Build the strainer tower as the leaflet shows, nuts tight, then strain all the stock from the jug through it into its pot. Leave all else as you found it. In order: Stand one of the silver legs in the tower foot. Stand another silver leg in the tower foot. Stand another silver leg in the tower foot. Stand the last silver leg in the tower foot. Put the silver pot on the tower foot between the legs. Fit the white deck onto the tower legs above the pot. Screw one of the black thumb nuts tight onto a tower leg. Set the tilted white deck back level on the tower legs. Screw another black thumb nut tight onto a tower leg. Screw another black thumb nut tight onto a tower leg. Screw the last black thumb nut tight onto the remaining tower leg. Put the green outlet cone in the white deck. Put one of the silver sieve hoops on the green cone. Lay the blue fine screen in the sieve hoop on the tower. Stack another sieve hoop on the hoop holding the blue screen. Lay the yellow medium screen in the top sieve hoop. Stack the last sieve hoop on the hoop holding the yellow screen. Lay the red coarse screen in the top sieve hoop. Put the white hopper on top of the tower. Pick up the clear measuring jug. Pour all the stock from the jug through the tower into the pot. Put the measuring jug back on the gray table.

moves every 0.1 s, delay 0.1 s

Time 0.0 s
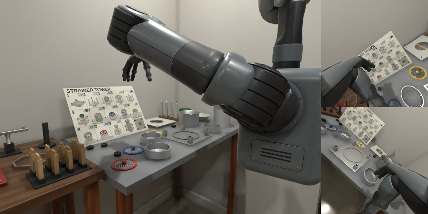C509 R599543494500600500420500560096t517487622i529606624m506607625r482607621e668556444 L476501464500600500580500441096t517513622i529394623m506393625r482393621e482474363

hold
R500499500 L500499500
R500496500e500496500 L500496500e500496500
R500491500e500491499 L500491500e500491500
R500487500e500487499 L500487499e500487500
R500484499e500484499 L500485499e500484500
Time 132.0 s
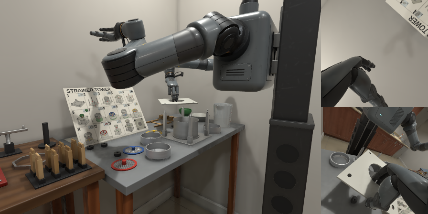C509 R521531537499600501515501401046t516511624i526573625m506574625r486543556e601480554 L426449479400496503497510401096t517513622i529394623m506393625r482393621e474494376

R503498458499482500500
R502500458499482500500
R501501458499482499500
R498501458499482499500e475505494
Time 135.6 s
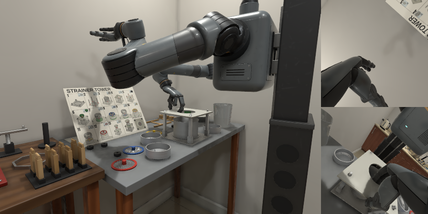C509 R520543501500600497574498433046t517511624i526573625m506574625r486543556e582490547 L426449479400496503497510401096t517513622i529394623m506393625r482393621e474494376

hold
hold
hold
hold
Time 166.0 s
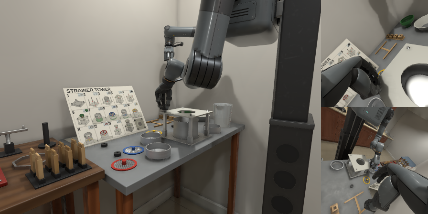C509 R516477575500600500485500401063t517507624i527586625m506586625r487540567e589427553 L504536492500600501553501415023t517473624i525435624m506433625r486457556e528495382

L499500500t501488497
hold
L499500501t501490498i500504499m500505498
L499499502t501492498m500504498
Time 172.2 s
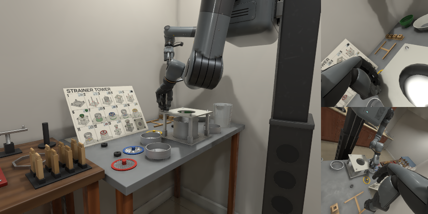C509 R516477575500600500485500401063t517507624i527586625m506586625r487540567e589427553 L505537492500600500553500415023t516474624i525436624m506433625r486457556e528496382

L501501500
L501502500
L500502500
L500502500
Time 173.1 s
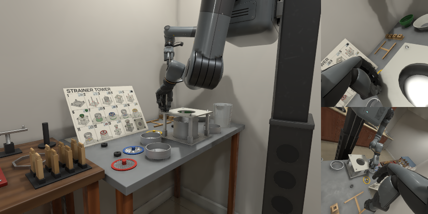C509 R516477575500600500485500401063t517507624i527586625m506586625r487540567e589427553 L505538492500600501553501415023t517473624i525436624m506434624r486457556e529496382

hold
L501502500
L501502500500500500500
L500500500
hold
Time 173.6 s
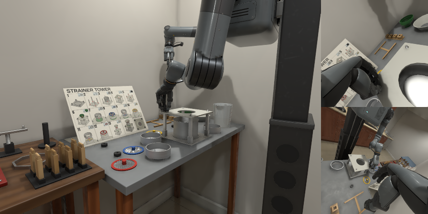C509 R516477575500600500485500401063t517507624i527586625m506586625r487540567e589427553 L505538492499600501553501415022t517473623i525436624m506434624r486457556e529496382

hold
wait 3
L500501500500511500500t501491498i500504499m500504499
L500501500500526499500
L499502499499538499500t501490498
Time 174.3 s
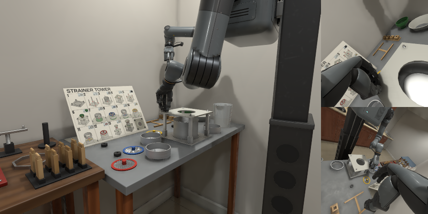C509 R516477575500600500485500401063t517507624i527586625m506586625r487540567e589427553 L505538492499600501543501410022t517473624i525436624m506434624r486457556e527495381

L498502498499545499500t501488497i500505499m500505499
L498502498500548498500
L498502499500548498500t500488497
L497501499499549498500
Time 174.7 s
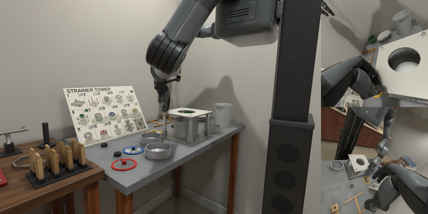C509 R516477575500600500485500401063t517507624i527586625m506586625r487540567e589427553 L505538492500600501477501403022t517473623i525436624m506434624r486457556e503485379

L497501499499549499500
L497500499500549499500
L498499500500549498500
L498499501500550499500
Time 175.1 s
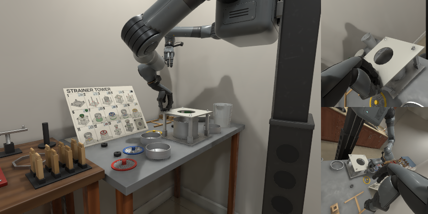C509 R516477575500600500485500401063t517507624i527586625m506586625r487540567e589427553 L505538492499600501418500443022t517473623i525435624m506434625r486457556e485471392

L498499501500549499500
L499499501500549499500
L499499502500550499500
L499499502500549500500
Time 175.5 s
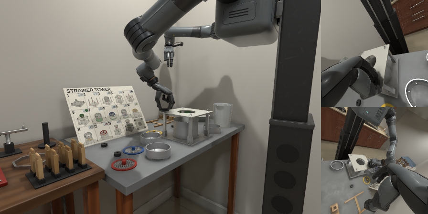C509 R516477575500600500485500401063t517507624i527586625m506586625r487540567e589427553 L505538492501600502401501514022t517473623i525435624m506434625r486457556e483466411

L499498501500549500500
L499498501499546500500
L499499501499540500500
L500499501500526501500
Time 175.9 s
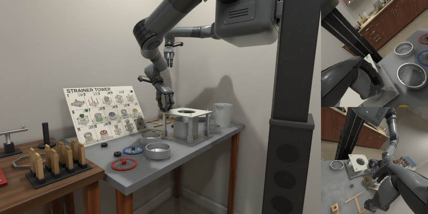C509 R516477575500600500485500401063t517507624i527586625m506586625r487540567e589427553 L505538492502600501433501575022t517473623i525435624m506433625r486457556e488462429

L500498500500511501500
hold
hold
L501499501500500501500t500490498
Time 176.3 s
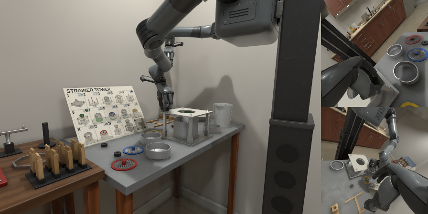C509 R516477575500600500485500401063t517507624i527586625m506586625r487540567e589427553 L505538492502600500447501585022t517473623i525435624m506433625r486457556e490461433

L502498501500501502500t500496499i500502499m500502499
L502497501500502502500t500501500i500499500m500499500
L501496501500499501500
L501497500500485501500t500501500i500498500m500498500
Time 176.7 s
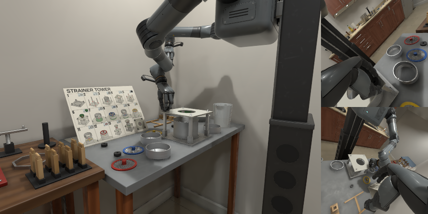C509 R516477575500600500485500401063t517507624i527586625m506586625r487540567e589427553 L506538493500600500448500585025t517474624i525434624m506432625r486457556e490460433

L500499499500470501500t500502500i500498500m500498500
L500501499500460500500t500504500i500496500m500496500e489507475
L500501499500454500500t500505500i501494500m500496500r500502504
L500501499500452501500t500503500i500496500r500501505
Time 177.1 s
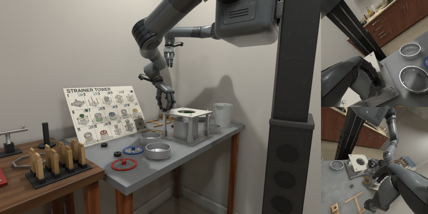C509 R516477575500600500485500401063t517507624i527586625m506586625r487540567e589427553 L506537493499600500414500552031t517477624i526430625m506429625r486457556e487462427

L500501499500451501500r500501505
L500501499501451501500r500501506
L501501499501452501500r500501505
L501501499500452501500r500501504
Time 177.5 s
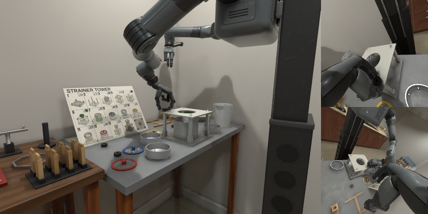C509 R516477575500600500485500401063t517507624i527586625m506586625r487540567e589427553 L505537493499600499402499480036t517479624i526427625m506427625r487459563e484468408

L500502499500452501500
L500502499501452501500r500500501
L501501500501451501500
L502501500501451502500e534527468
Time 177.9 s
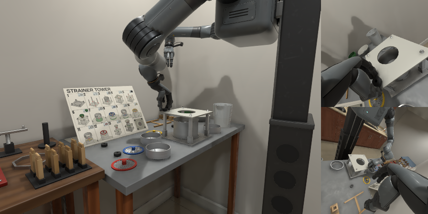C509 R516477575500600500485500401063t517507624i527586625m506586625r487540567e589427553 L504537492500600499441499419036t517479624i526427625m506427625r487460566e486473389

L502501501501451502500
L502500501501451502500
L502499501500452502500
L501499502500456502500
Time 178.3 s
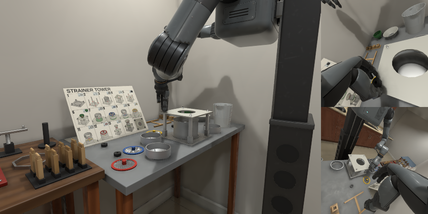C509 R516477575500600500485500401063t517507624i527586625m506586625r487540567e589427553 L504537492502600500511500401036t517479624i526427625m506427625r487460566e504486379

L500500501500464502500
L500500501500478502500
hold
hold
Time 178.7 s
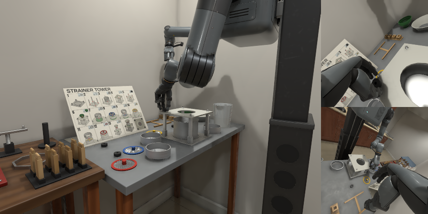C509 R516477575500600500485500401063t517507624i527586625m506586625r487540567e589427553 L504537493501600500552500414036t517479624i526427625m506427625r487460566e523494381

L500501499
L501500499500500500500
L501500500
L501501500t500495500i500505500m500506499
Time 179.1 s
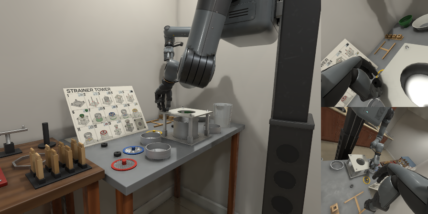C509 R516477575500600500485500401063t517507624i527586625m506586625r487540567e589427553 L504537492501600500552500414036t517479624i526427625m506427625r487460566e523494381

L500503498500501500500
L500503497499502501500t500495500i500505500m500506500
L500501498500502501500t500496500i500505500m500504500
L500500499500511500500t500499500i500501500m500499500
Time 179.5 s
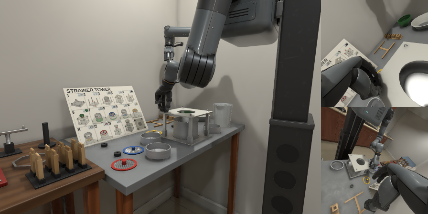C509 R516477575500600500485500401063t517507624i527586625m506586625r487540567e589427553 L504538492500600500550500414026t517475624i525432625m506433625r487460566e523494381

L500501499500525499500t500493498i500503499m500502498r500500499
L499501499500538499500t501486496i500505498m500505497r500500497
L498501499500547499500t501483495i499508498m500508497
L497500498499550498500r500500497
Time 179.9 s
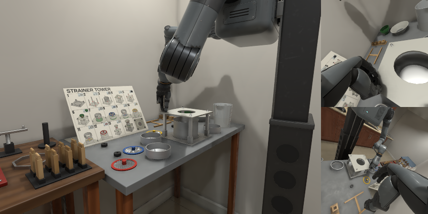C509 R516477575500600500485500401063t517507624i527586625m506586625r487540567e589427553 L505538492499600500509500400023t517473623i525434624m506433624r487460565e511489378

L496500498499551498500t501484496i499508498m500509498r500500497
L497500499500551499500
L498499499500552499500r500500497
L498498499500552498500t500484495r500500497
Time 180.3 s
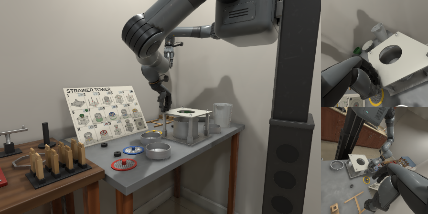C509 R516477575500600500485500401063t517507624i527586625m506586625r487540567e589427553 L504538492498600500437499422022t518472623i525434624m506434624r487460561e487473385

L498498500500552498500
L498498500500553499500r500499498
L499497501500552499500
L499497501500552499500
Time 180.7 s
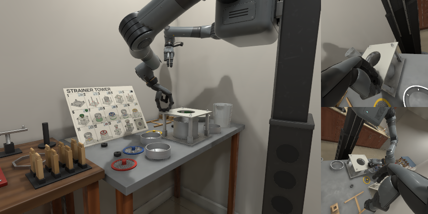C509 R516477575500600500485500401063t517507624i527586625m506586625r487540567e589427553 L504539491499600502401499489022t517472623i525434624m506433625r487459558e481465404

L499497501500552499500r500499499
L499497500499552499500
L499497500499552499500
L499497500500548500500
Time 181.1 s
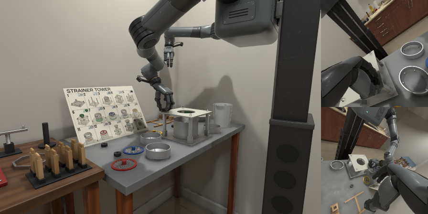C509 R516477575500600500485500401063t517507624i527586625m506586625r487540567e589427553 L504539491502600502422500562022t517472623i525434624m506433625r487458557e485461424

L500498499500543500500
L500499499500531500500
L499498499500514500500
hold
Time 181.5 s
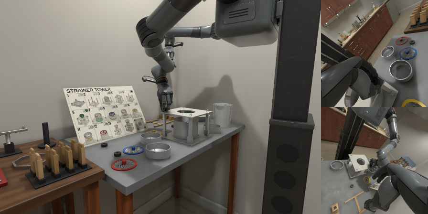C509 R516477575500600500485500401063t517507624i527586625m506586625r487540567e589427553 L505539492502600502466499594022t517472623i525434624m506433625r487458557e489459434

hold
L500499500
hold
hold
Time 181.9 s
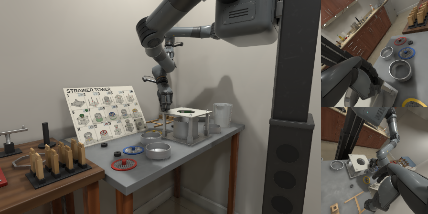C509 R516477575500600500485500401063t517507624i527586625m506586625r487540567e589427553 L505539492502600502467499594022t516472623i525434624m506433625r487458557e490459434

L500497499499501501500t501492498i500504499m500505498
L501496499t500499500i500501500m500501500
L502495500499501502500t500501500i500499500m500499500e498493503
L502495500499498502500t500501500i500498500m500498500e497489506
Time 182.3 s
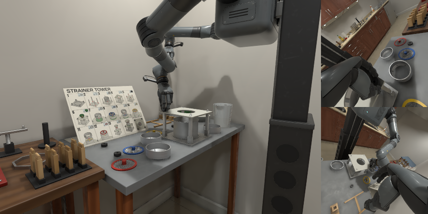C509 R516478575500600500485500401063t517507624i527586625m506586625r487540567e589427553 L505538491501600501468500595024t516474623i525434624m506433625r487458557e490458435

L501497499500485501500t500501500i500497500m500497500e494492499
L500499499500469500500t500502500i500497500m500497500
L500501499500458500500t500504500i500496500m500496500r500501503
L499501499501452501500i500496500r500502506
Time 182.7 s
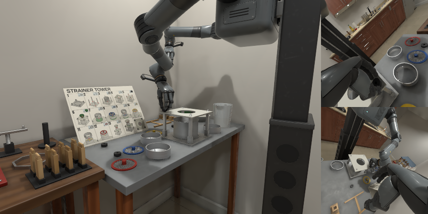C509 R516477575500600500485500401063t517507624i527586625m506586625r487540567e589427553 L505537491500600500440500580029t516475623i526431624m506429625r487458557e487456434

L500501499501450501500t500503500r500502506
L501501499500449500500r500501506
L502501499500449500500r500500504
L501501499501450501500
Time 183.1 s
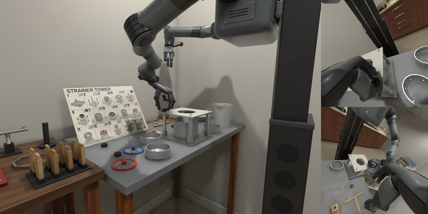C509 R515477575500600500485500401063t517507624i527586625m506586625r487540567e589427553 L505537491500600499401500516035t516479623i526427624m506427625r487460565e482460418

L500501499501449501500
L501501499500449501500r500500501
L501501500500449501500
L501501500501449502500
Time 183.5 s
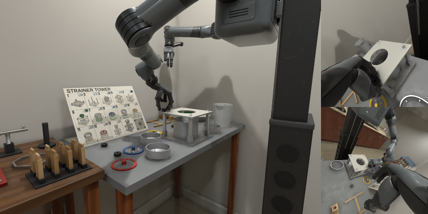C509 R516477575500600500485500401063t517507624i527586625m506586625r487540567e589427553 L504537491500600498418499442035t516479623i526427624m506427625r487460566e480464397

L502501500501450502500e522524461
L503501501501450502500
L503500502501450502500e550543476
L503499502502450502500
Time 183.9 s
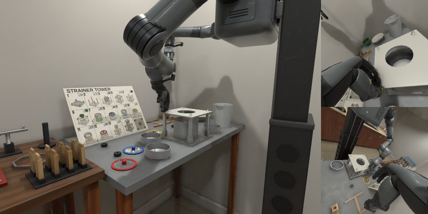C509 R516477575500600500485500401063t517507624i527586625m506586625r487540567e589427553 L504537491501600499480499402035t516479623i526427624m506427625r487460567e489474381

L502499502501449503500
L501499502500450503500
L500499502500454503500
L500499501500461502500
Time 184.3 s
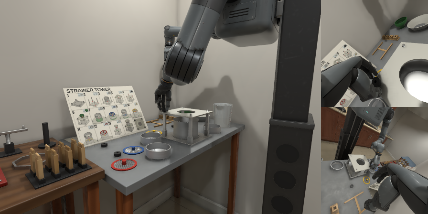C509 R516477575500600500485500401063t517507624i527586625m506586625r487540567e589427553 L504537491501600500553499415035t516479623i526427624m506427625r487460567e514491379

L500499501500478502500
hold
L500499500500499501500
hold
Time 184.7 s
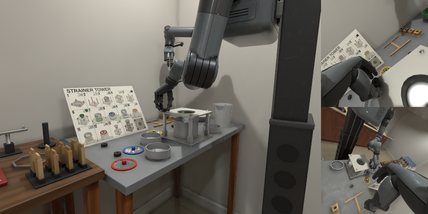C509 R516477575500600500485500401063t517507624i527586625m506586625r487540567e589427553 L504537492500600500575500433035t516479623i526427624m506427625r487460567e526495384

hold
L501500500t501498500i500502500m500504499
L500502499500501500500t501495500i500504500m500506499
L499503499i500504500
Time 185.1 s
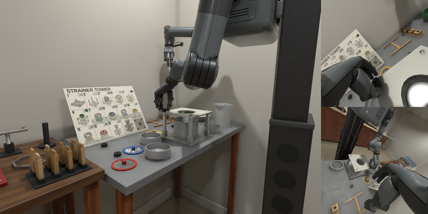C509 R516477575500600500485500401063t517507624i527586625m506586625r487540567e589427553 L504537492500600500575500434033t517478623i526428624m506429625r487460567e526495385

L499503499500502500500t500496500i500504500m500505500
L499501499500505500500t500501500i500504500
L500500499499518500500t499500500i500499500m500499500
L500501500499531499500t500493498i500502499m500501499r500500499
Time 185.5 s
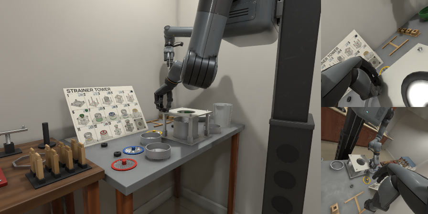C509 R516477575500600500485500401063t517507624i527586625m506586625r487540567e589427553 L503538491500600500569500428026t517476624i525433625m506434624r487460567e525495383

L499501499500541499500t501485497i500505499m500505498r500500497
L498501498500548499500t502482495i499509498m500508497
L498500498500551498500m500508497r500500497
L498500498500551498500i499509498m500509498r500500497
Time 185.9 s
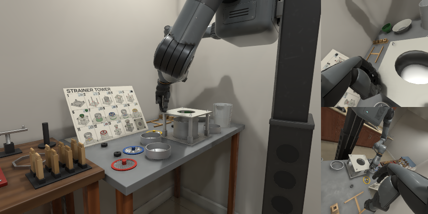C509 R516477575500600500485500401063t517507624i527586625m506586625r487540567e589427553 L504538491499600499512500401022t518472623i525433624m506434624r487460564e508487378

L497500498500551498500t500485496r500500497
L497500499499550498500m500508497r500500497
L497499499499550498500r500500497
L497499498500551499500
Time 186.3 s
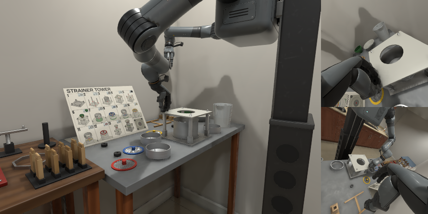C509 R516477575500600500485500401063t517507624i527586625m506586625r487540567e589427553 L504538492499600500440499420022t518471623i525433625m506435624r487460560e484469385

L498498499500551499500i499510497r500499498
L498497499500551498500
L498497500500552498500
L498496500499552499500m500509497r500499498
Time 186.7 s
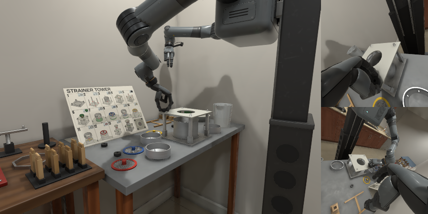C509 R516477575500600500485500401063t517507624i527586625m506586625r487540567e590427553 L504539491500600502402500483022t517471623i525433624m506434624r487459558e479462403

L498496500499551500500
L498497500500551500500
L498497500500551500500
L499497500499551500500
